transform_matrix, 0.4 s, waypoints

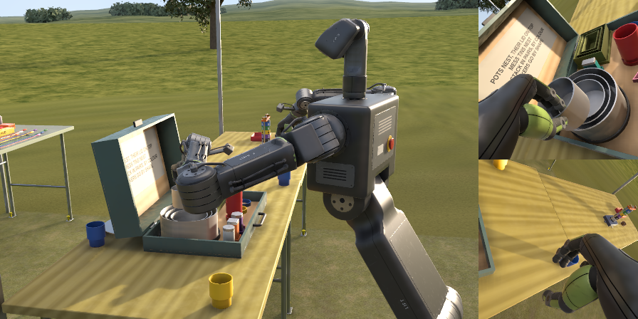R 452 -434 240, 0 0 -100, 89 -46 -1, 46, tips 15 16 124, 24 77 125, 6 78 126, -10 41 66, -21 39 59. L 479 163 205, 15 -11 -98, -81 56 -19, 0, tips 15 -40 124, 23 -54 125, 7 -53 125, -10 -43 56, -22 -42 51. Base. Camera -430 1301 668, 52 -82 -24, -85 -53 -2
right matrix: 0.464 0.886 -0.005 0.452 0.886 -0.464 0.004 -0.434 0.002 -0.006 -1.000 0.240; gripper: 0.046; thumb: 0.015 0.016 0.124; index: 0.024 0.077 0.125; middle: 0.006 0.078 0.126; ring: -0.010 0.041 0.066; little: -0.021 0.039 0.059
left matrix: -0.569 -0.808 0.152 0.479 -0.822 0.558 -0.110 0.163 0.004 -0.187 -0.982 0.205; gripper: 0.000; thumb: 0.015 -0.040 0.124; index: 0.023 -0.054 0.125; middle: 0.007 -0.053 0.125; ring: -0.010 -0.043 0.056; little: -0.022 -0.042 0.051
base: 0.000 0.000 0.000

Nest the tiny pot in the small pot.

right matrix: 0.497 0.868 -0.005 0.454 0.868 -0.497 0.002 -0.451 0.000 -0.006 -1.000 0.242; thumb: 0.014 0.016 0.124; index: 0.023 0.078 0.125; middle: 0.006 0.077 0.126; ring: -0.010 0.040 0.066
left matrix: -0.419 -0.892 0.169 0.510 -0.908 0.412 -0.077 0.104 -0.001 -0.186 -0.983 0.180; thumb: 0.016 -0.054 0.119; index: 0.022 -0.046 0.122; middle: 0.006 -0.046 0.122; little: -0.021 -0.041 0.052
